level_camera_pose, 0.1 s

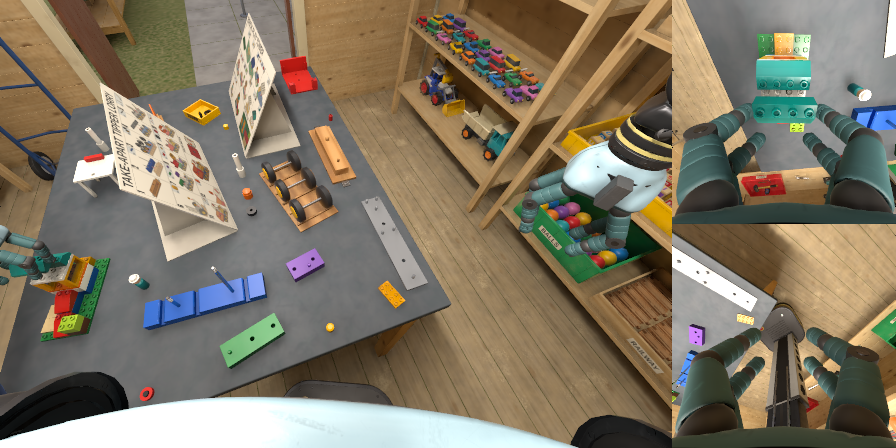R 312 336 218, -5 100 -6, 80 0 -60, 46, tips 19 -31 131, 19 31 131, -19 31 131, -19 -31 131. L -623 510 234, 1 100 -8, 98 0 18, 60, tips 18 38 131, 19 -38 131, -19 -29 131, -19 30 131. Base. Head 4 56. Camera 1464, 0 83 56, 100 0 0
R578584305495600494580500440046t500500500i500500500m500500500r500500500 L344628309501600492598500518060t500500500i500500500m500500500r500500500 B500500500 E500500

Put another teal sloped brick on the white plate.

Rr500500499 L344630309501600491598501518045t500496500i500508499m500499500r500499500
